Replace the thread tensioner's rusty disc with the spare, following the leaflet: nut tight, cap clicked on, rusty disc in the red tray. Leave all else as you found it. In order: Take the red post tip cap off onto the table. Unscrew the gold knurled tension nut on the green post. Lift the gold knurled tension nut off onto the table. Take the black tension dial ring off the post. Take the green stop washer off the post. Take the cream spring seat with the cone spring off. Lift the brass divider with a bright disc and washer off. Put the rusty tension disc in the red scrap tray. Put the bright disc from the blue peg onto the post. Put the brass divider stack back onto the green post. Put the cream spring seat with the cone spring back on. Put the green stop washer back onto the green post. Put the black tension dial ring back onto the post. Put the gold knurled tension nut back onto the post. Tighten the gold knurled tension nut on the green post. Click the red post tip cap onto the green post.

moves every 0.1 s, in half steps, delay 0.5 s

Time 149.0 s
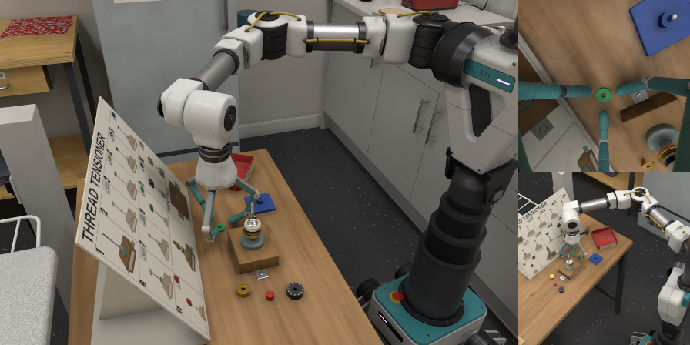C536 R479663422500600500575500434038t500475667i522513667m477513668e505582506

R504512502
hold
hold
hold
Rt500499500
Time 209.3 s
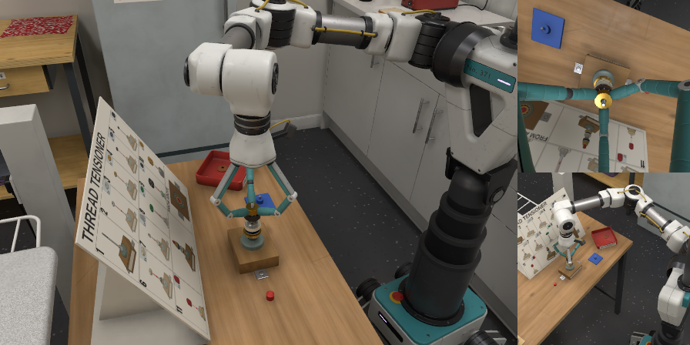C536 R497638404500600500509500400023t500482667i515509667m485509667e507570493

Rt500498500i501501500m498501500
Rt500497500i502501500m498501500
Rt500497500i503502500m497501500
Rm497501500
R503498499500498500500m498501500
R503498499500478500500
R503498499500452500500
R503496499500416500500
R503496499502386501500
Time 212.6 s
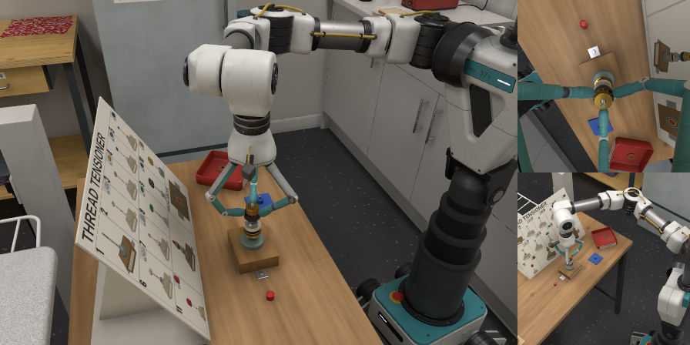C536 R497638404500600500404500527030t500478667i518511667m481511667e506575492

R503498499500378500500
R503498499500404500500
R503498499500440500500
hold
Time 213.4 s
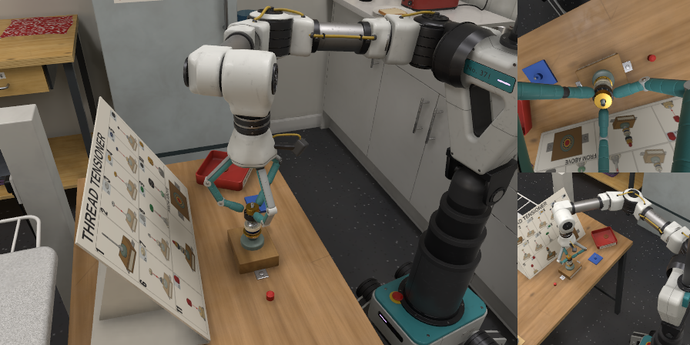C536 R497638404500600500452500412030t500478667i518511667m481511667e506576492

Rt500505500i496497500m504498500
hold
Rt500505500i496497500m504498500
Rt500499500i496498500m504497500
Rt500503499i497499499m503498499
Rt500508495i492496495m507496495
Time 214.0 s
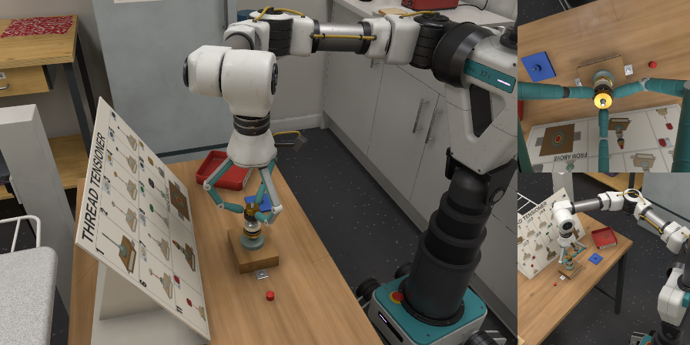C536 R497638404500600500454500411028t500480667i518510667m482510667e506576492

Rt500513493i488493492m512493492
Rt500513493i487492492m513492492
R503496499500508500500
R503496499500522500500e500494500
R503496499500546500500
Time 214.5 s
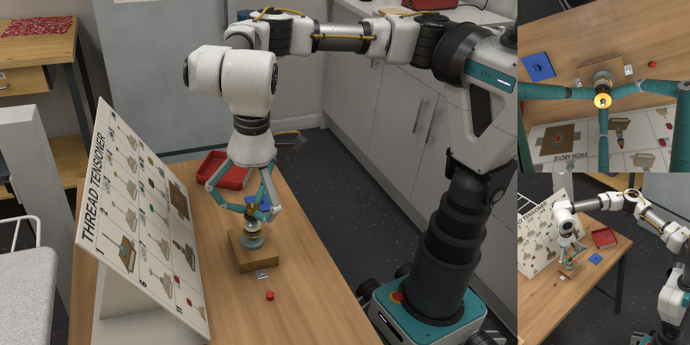C536 R497638404500600500454500411020t500483667i514508667m486508667e506576492

R503496499502570501500
R503496499502588501500
R503496499500596500500
R503496499500600500500
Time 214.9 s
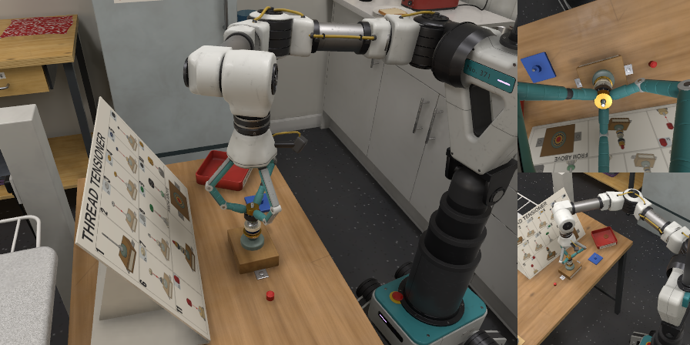C536 R497638404500600500450500413019t500484667i514508667m486508667e506576492

R503496499500600500500
R503496499500602500500
R503496499500602500500
R503496499500602500500
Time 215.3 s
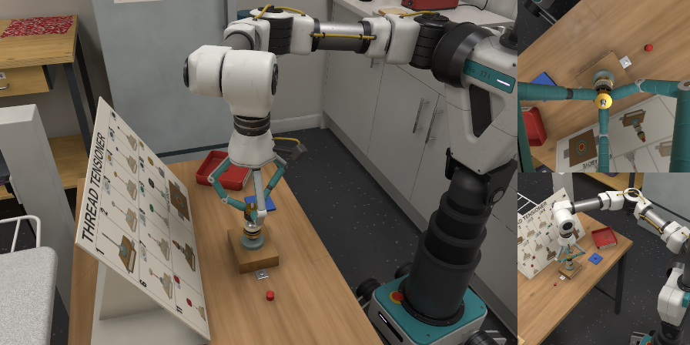C536 R497638404500600500415500448019t500484667i514508667m486508667e506575492

R503496499500600500500
R503496499500600500500
R503496497500600500500
R503496497500602500500
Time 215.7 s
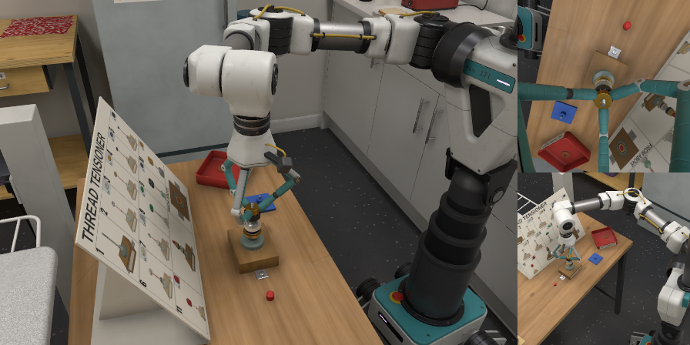C536 R497638404500600500400500503019t500484667i514508667m486508667e506575492

R503496497500602500500e501492498
R503496499500602500500
R503496499500602500500
R503496497500600500500
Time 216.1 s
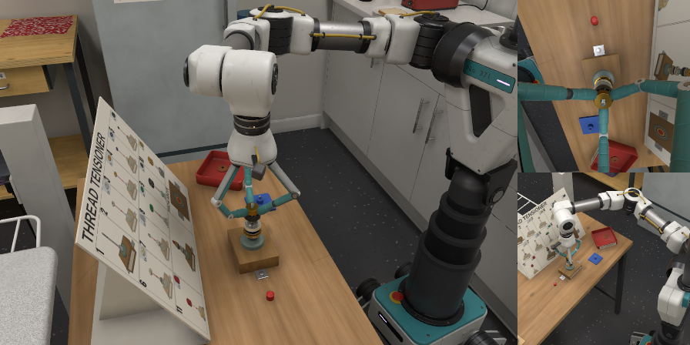C536 R497638404500600500417500556019t500484667i513508667m486508667e506575492

R503496497500600500500
R503496497500600500500
R503496499500602500500t500510495i488490492m514493492
R503496499500602500500
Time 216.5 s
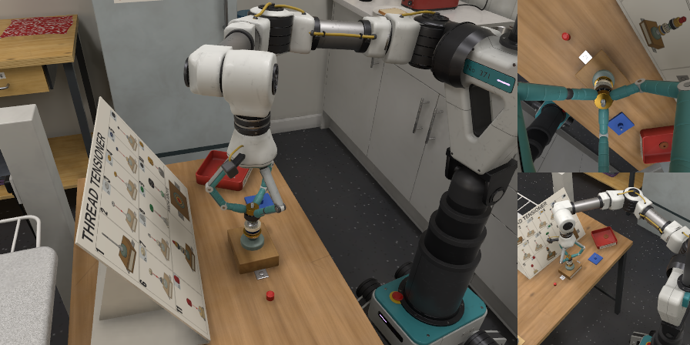C536 R497638404500600500461500592019t500484667i513509667m486508667e506574492

R503496499500602500500
R501496498500602500500
R501496498500602500500
R501496498502600501500
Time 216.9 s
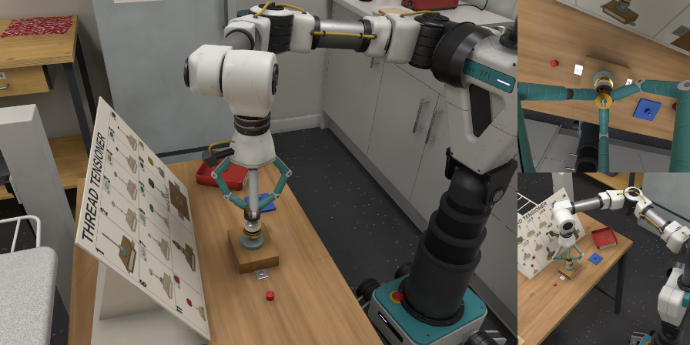C536 R497638404500600500509500600019t500484667i514509667m486509667e506574492

R501496498502600501500
R503496499500600500500
R503496499500602500500
R503496499500602500500e501490503
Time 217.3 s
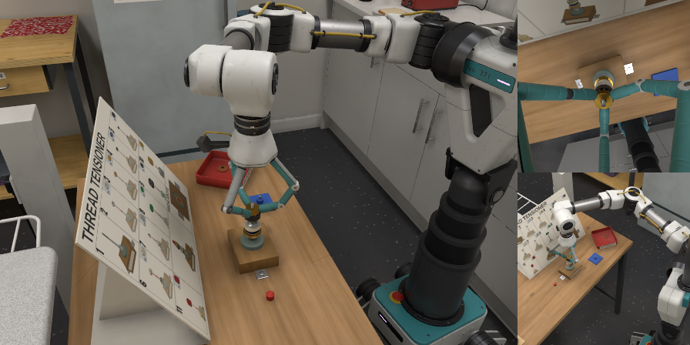C536 R497638404500600500562500578019t500484667i514508667m487509667e506574492

R503496499500602500500i486491491m512491491
R503496499500602500500
R503496499500602500500i484496492m510487492
R501496498500602500500i483498492m508485492
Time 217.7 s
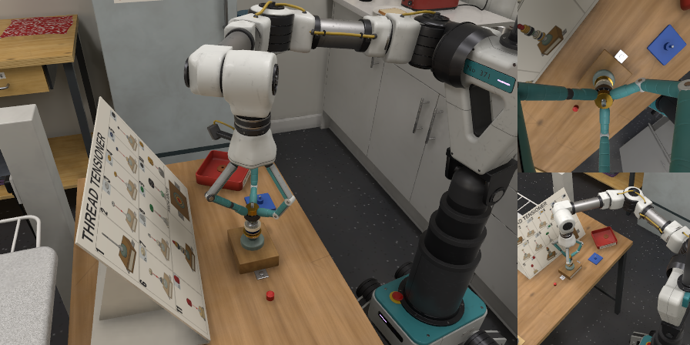C536 R497638404500600500597500526020t500484667i515507667m488510667e506573492

R503496499500602500500i482500491m507484492
R502496496500590500500i482503492m507482492
R500494496502570501500i482505493m505479492
R503498499500498500500i482507493m504477492
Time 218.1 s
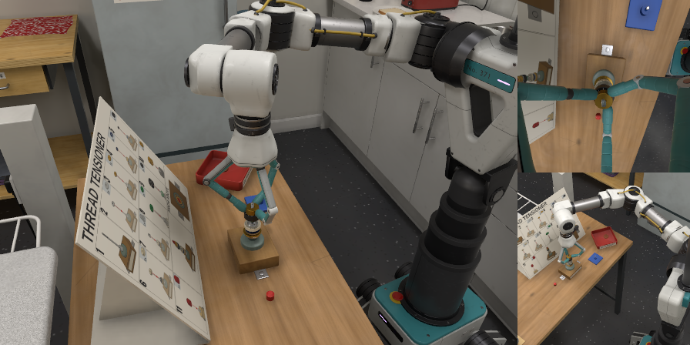C536 R497638404500600500595500470020t500484667i517502666m490514666e507572493

hold
Ri484510494m504476492
hold
hold
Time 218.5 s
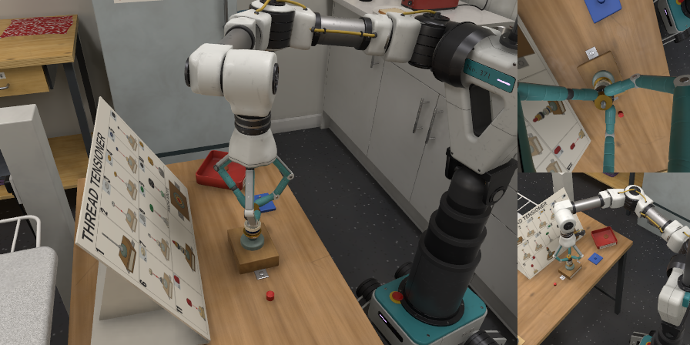C536 R497638405500600500572500430019t500485666i514498666m492517666e507571493

R501498498500500500500
hold
hold
hold
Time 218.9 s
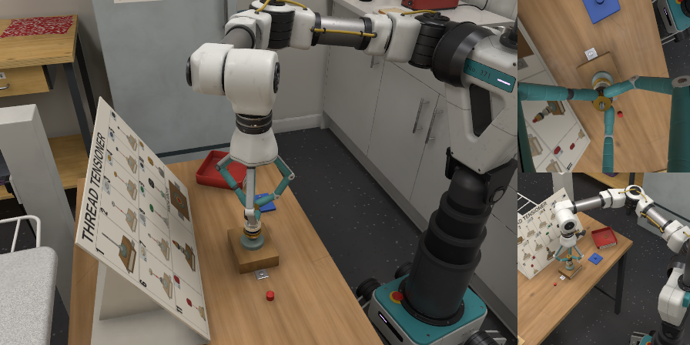C536 R498638405500600499580499440019t500485666i513500666m489516667e506572494

Rt500511494i491499496
hold
Rt500507496i495499497m507491495
Rt500501500i499500500m501498500
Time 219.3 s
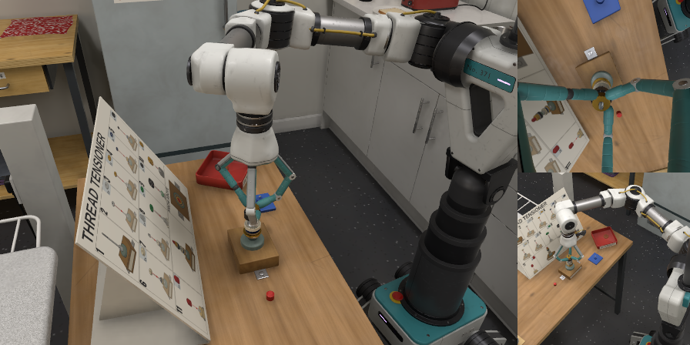C536 R498638405500600498580499440018t500483667i507509665m489514667e506572494

R498500499t500499500i501500500m499500500
Rt500498500i501500500m498500500
Rt500498500i501500500m497500500
Rt500497500i502501500m497501500
Rt500496500i508502500m494500500
Rt500498500i510501501m495498500
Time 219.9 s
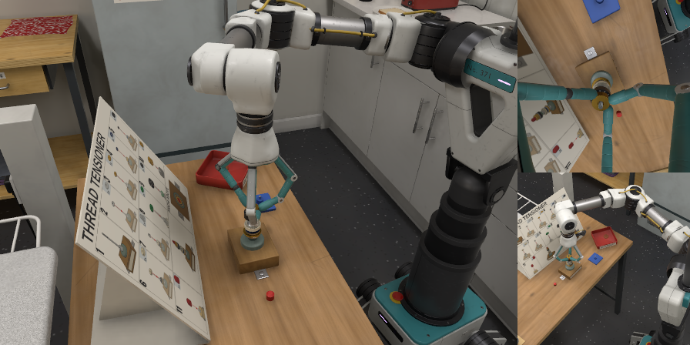C536 R498638405500600498580499440020t500482667i508511665m489515667e506572494

Rm496497500
Ri503499501
R503492499
R502478496502498501500i500499501m500499500
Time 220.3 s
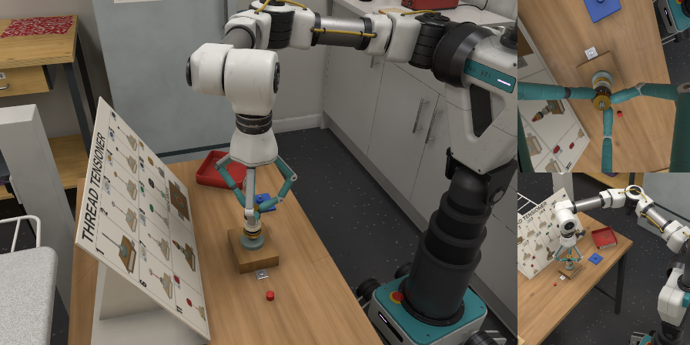C536 R497638405500600499580499440025t500479667i510512666m486515667e506572494

R500460494
R501444492
R505442483
R513458469500502500500
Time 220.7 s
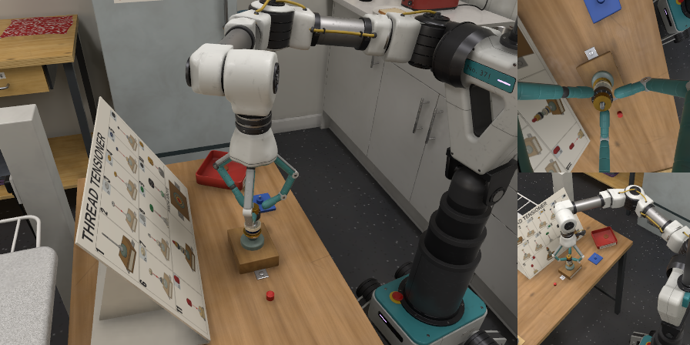C536 R497638405500600499580499440032t500478667i519512667m481512667e506572494

R519478443500506500500
R528498416500508500500
R533516399502510501500
R536534390502512501500
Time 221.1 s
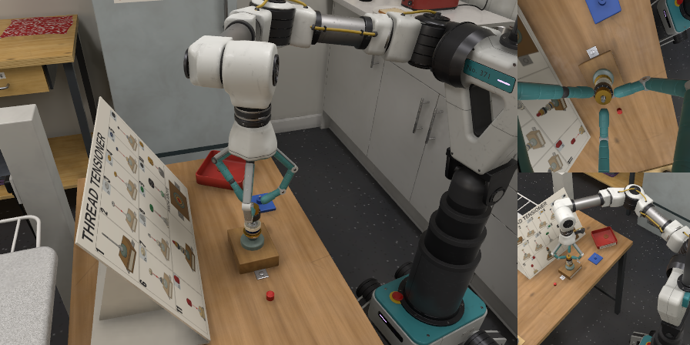C536 R497632404500600499580500441032t500478667i519511667m481511667e507568492

R536552396
R528574414499508502500
R522590440
R514596467
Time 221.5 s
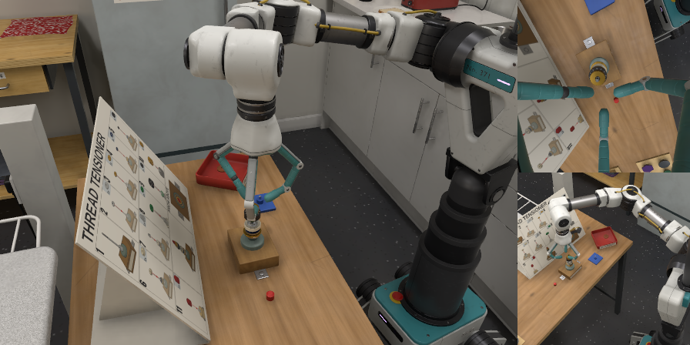C536 R500629395500600499579499438032t500478667i519511667m481511667e509567480

R507592483
R504586495
R503578499
R504562500
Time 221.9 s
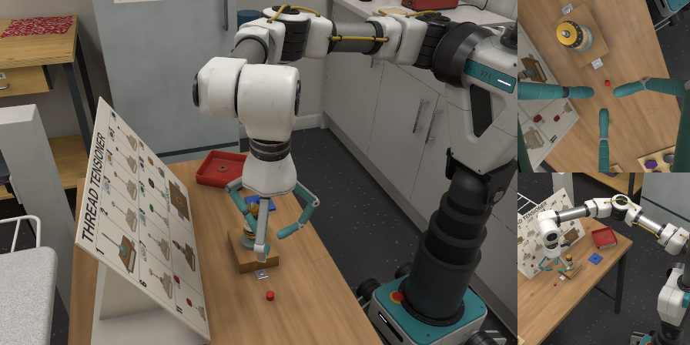C536 R505640377500600501575500434032t500478667i519511667m481511667e513572466

R503546499
hold
R503512499
hold
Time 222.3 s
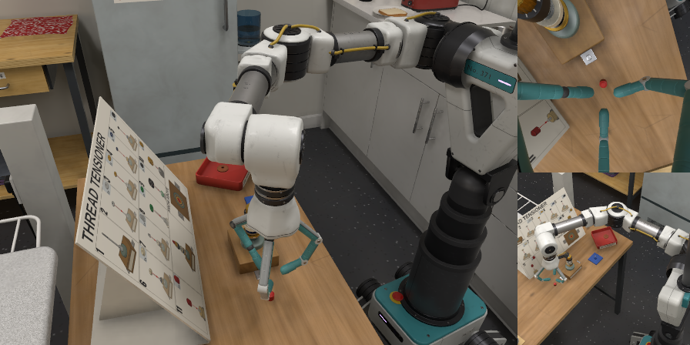C536 R506653376500600500575500434032t500478667i519511667m481511667e513580464

hold
hold
R502504501
R501512503
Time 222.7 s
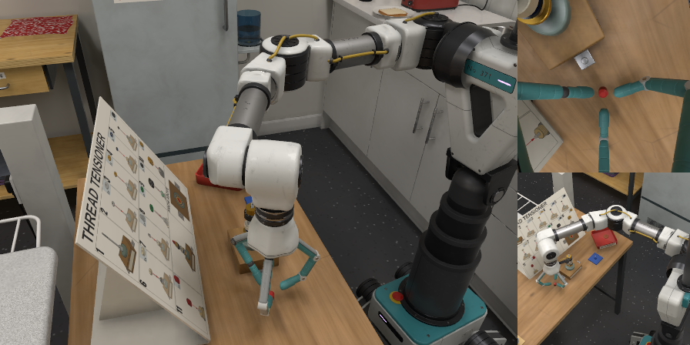C536 R506661375500600500575500434032t500478667i519511667m481511667e513583464

R501518503
R501520503
R502514501
hold
hold
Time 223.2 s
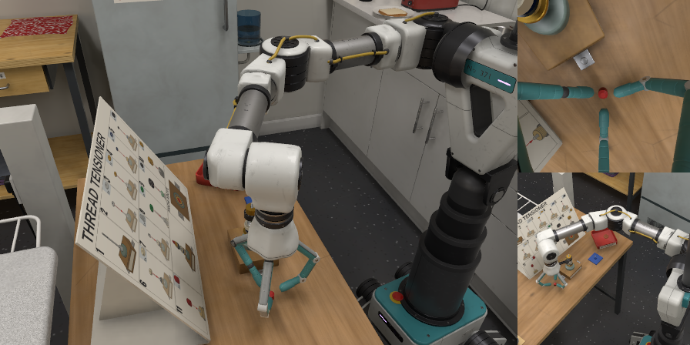C536 R506662376500600500575500434032t500478667i519511667m481511667e513584464

hold
hold
Rt500505500i495497500m505497500
Rt500511500i490494500m509494500
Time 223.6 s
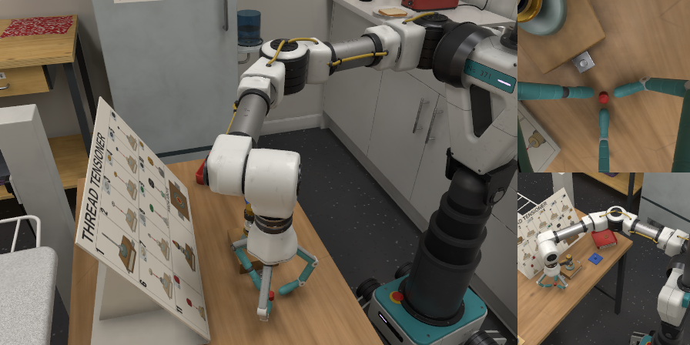C536 R505665376500600500575500434032t500478667i519511667m481511667e513585465

Rt500511500i490494500m510494500
Rt500502499i497498499m503498499
Rt500504497i495497496m506497496
Rt500507495i491495494m509495494
hold
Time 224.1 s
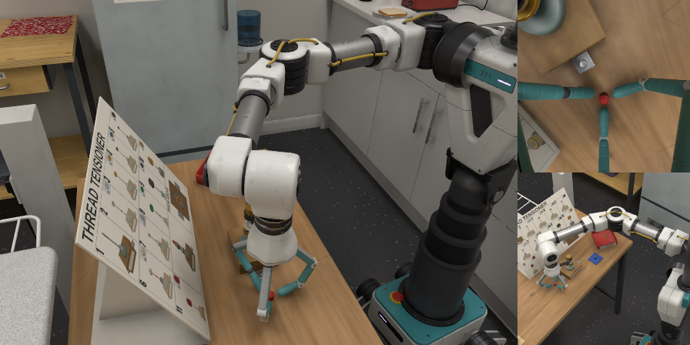C536 R505665376500600500575500434020t500484667i514508667m486509667e513585465

Ri492496496
hold
hold
R503494499t500509496i489494494m511493494
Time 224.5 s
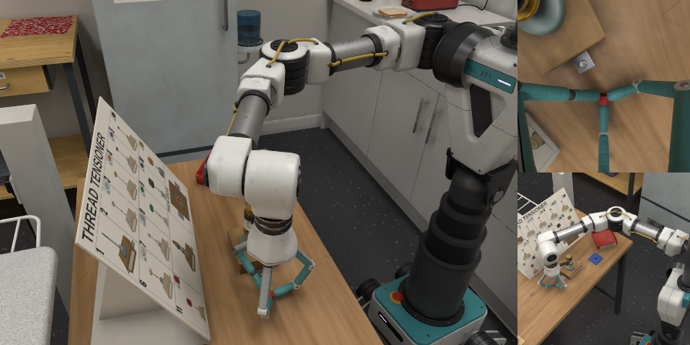C536 R505665376500600500575500434010t500488666i510506666m490506666e513585465

R503486499t500509495i488493493m512493493
R503470499t500509495
R503450499
R502422501
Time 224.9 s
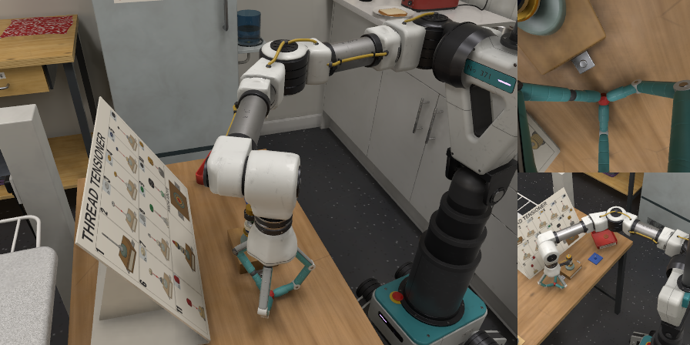C536 R505665376500600500575500434010t500489666i510506666m490506666e513585465

R501396503
R501378509
R498370521
R490382546
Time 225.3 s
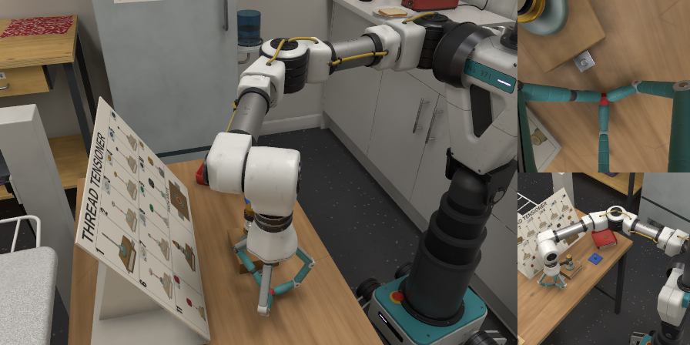C536 R505660376500600500575500434010t500489665i510506666m490506666e513583465

R481398574
R473426599
R467448612
R471470607
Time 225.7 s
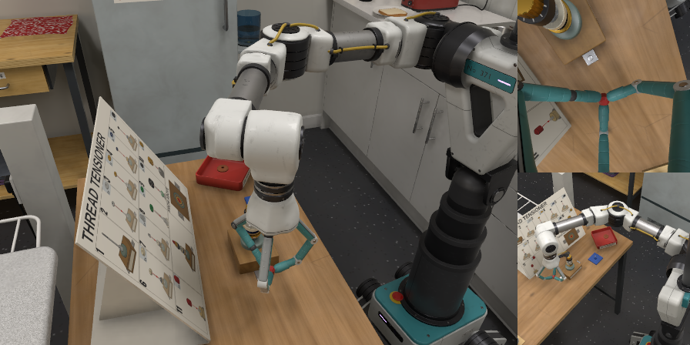C536 R505644377500600500575500434010t500489665i510506666m490506666e513574466

R476484590
R486502561
R492516536
R498518516
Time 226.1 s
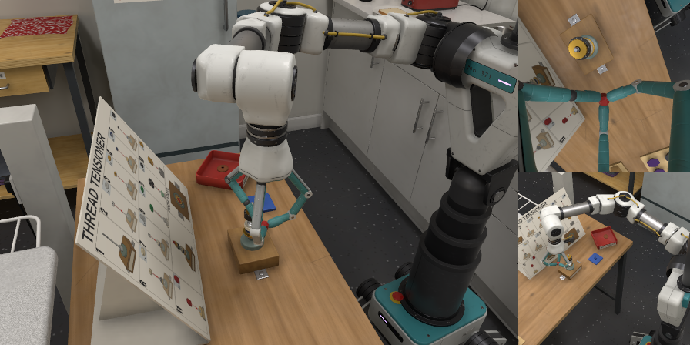C536 R501630391499600500575500434010t500489665i510506666m490506666e509568480

hold
hold
hold
hold
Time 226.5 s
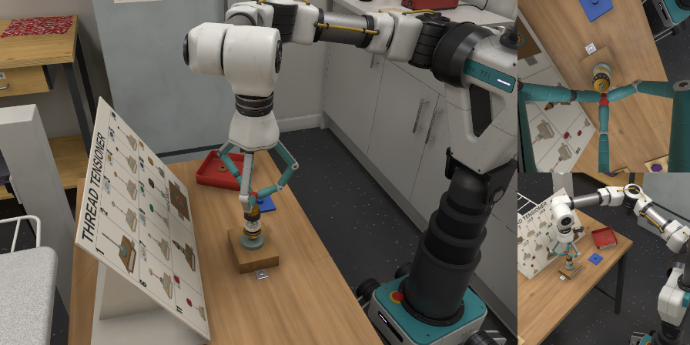C536 R497630404500600500575500434010t500489665i510506666m490506666e507568491

R503502499
R503506499
R503510499
R502510501
R502508501
hold
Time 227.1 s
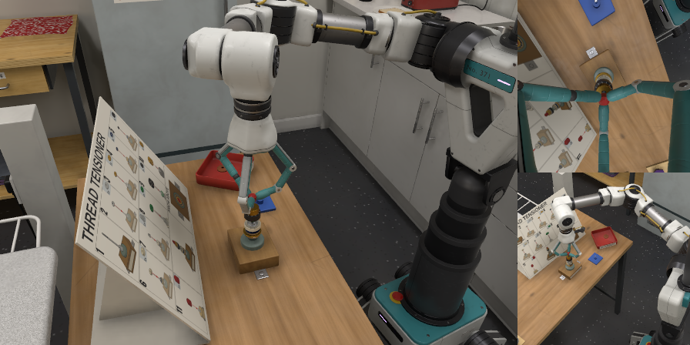C536 R497631404500600500575500434010t500489665i510506666m490506666e507569492

hold
hold
R503498499
hold
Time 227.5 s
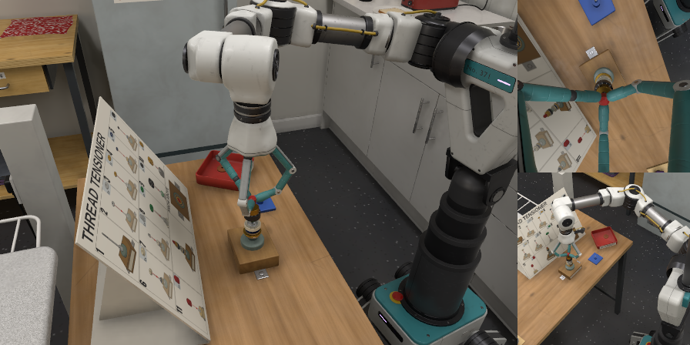C536 R497633404500600500575500434010t500489665i510506666m490506666e507570492

R503500499t500508496i487493492m513493492
R503502499
R503506499
R503508499
R503510499
R503512499
R502512501
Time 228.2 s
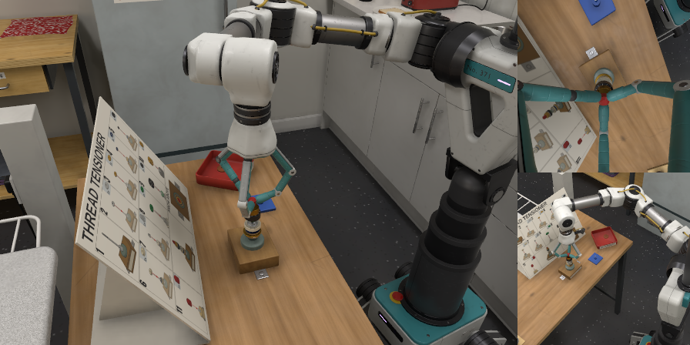C536 R497633404500600500575500434010t500489665i510506666m490506666e507570492

hold
R500510500
hold
hold
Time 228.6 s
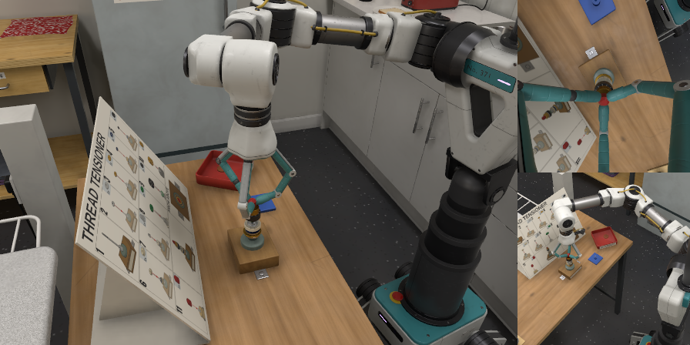C536 R497634404500600500575500434010t500489665i510506665m490506665e507570492

hold
hold
R500512500
hold
hold
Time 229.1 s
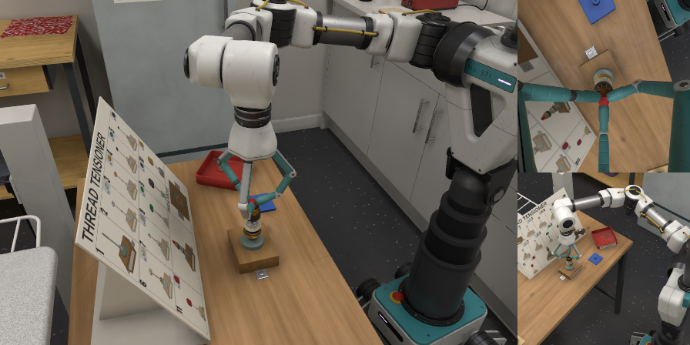C536 R497634404500600499575500434010t500489665i510506665m490506665e507571492

R502506501i488493494m512493494
R502502501
R502496501
R502492501
R502492501
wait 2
Rt500504498i493496497m506496497
Rt500500499i499500500m501500500
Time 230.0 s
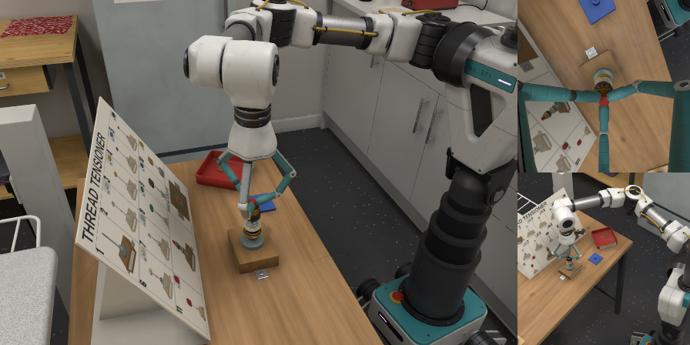C536 R497634404500600500575500434010t500489665i510506665m490506665e507570492

R503494499t500499500i501500500m499500500
Rt500498499i502501499m499501499
Rt500498500m498501499
Rt500497500i502501499m498501499
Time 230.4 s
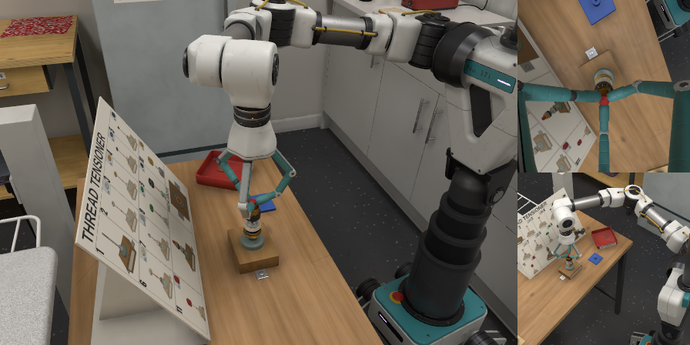C536 R497634404500600500575500434010t500489666i510506667m490506666e507570492

Rt500492501i507504500m492504500
Rt500489501i510505501m490505501
Rt500491501
Rt500495501i504502501m496502501
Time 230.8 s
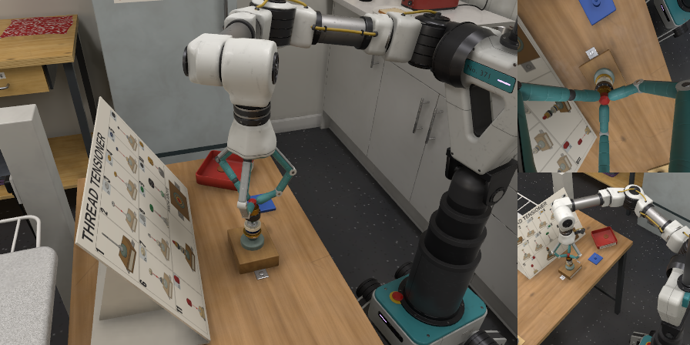C536 R497633404500600500575500434015t500487665i512508666m488508666e507570492

hold
hold
R503494499
R503486499
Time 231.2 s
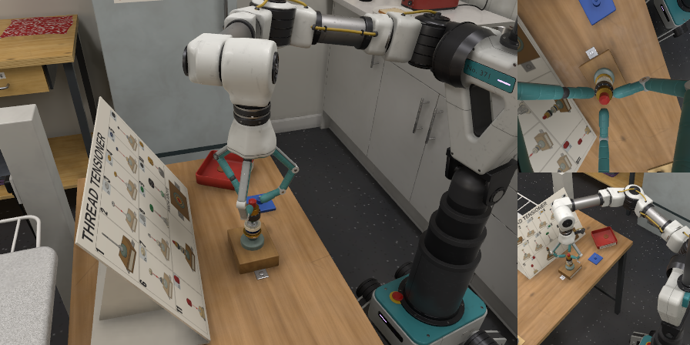C536 R497633404500600500575500434036t500476667i521512667m479512667e507570492

R503468499
R503448499
R510422502e507460499
R523396507e511444500
R540384514
R556386521
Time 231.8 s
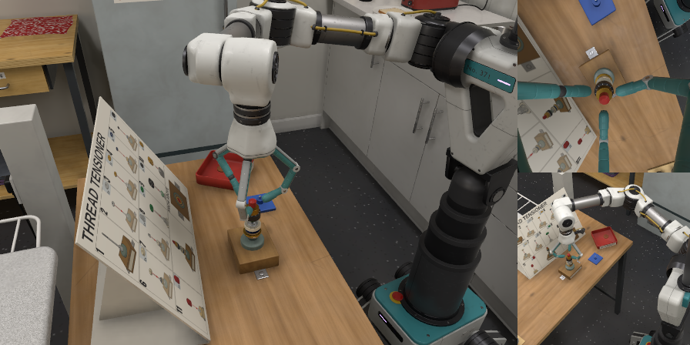C536 R497632404500600500575500434039t500474667i522513667m478513667e507569492

R560406522
R552430521e512454518
R537454515e512458513
R521474506
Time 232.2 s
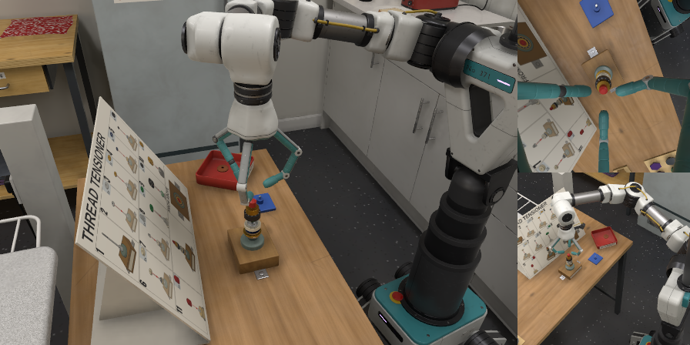C536 R498620405500600500575500434039t500474667i522513667m478513667e509561492

hold
hold
hold
hold
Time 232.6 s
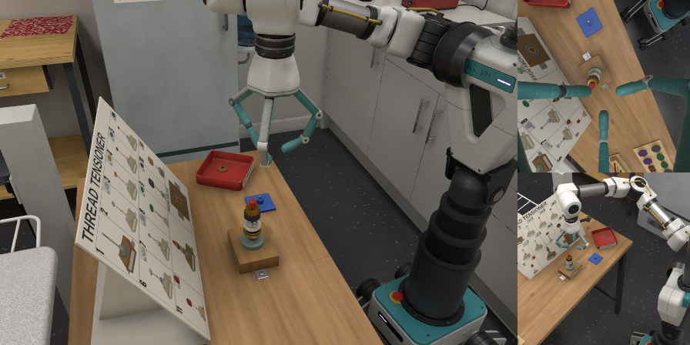C536 R507605409499600500575500434039t500474667i522513667m478513667e511553495

hold
hold
hold
hold
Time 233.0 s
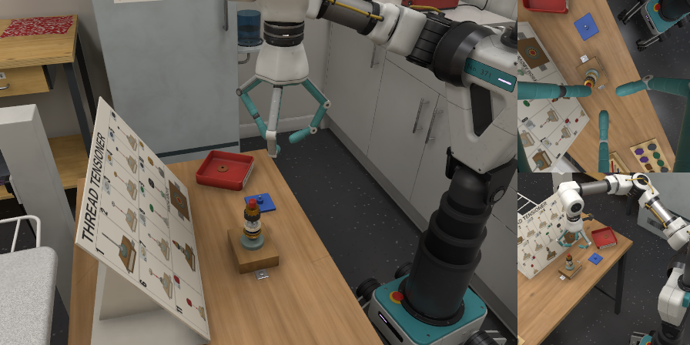C536 R508603409500600500575500434039t500474667i522513667m478513667e511551495

hold
hold
hold
hold
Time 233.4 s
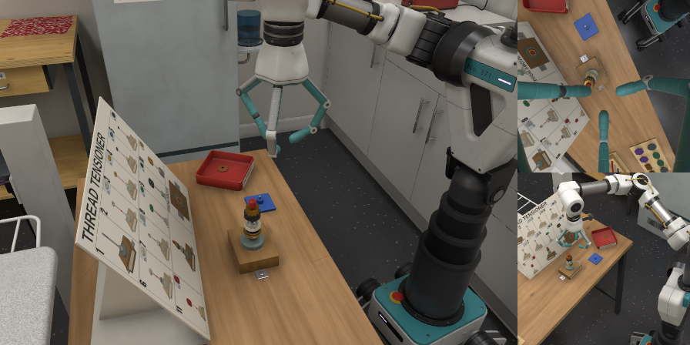C536 R508603409500600500575500434039t500474667i522513667m478513667e511551495

hold
hold
hold
hold
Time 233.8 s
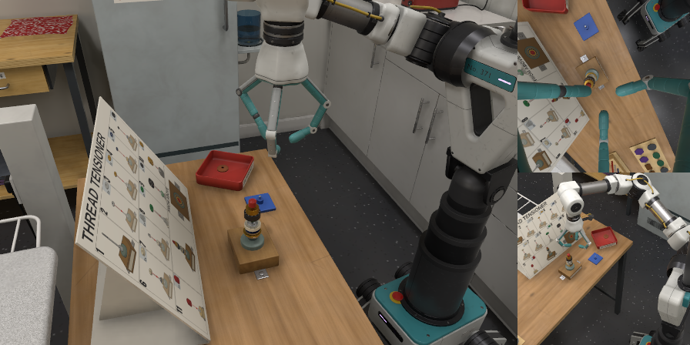C536 R508603409500600500575500434039t500474667i522513667m478513667e511551495

done
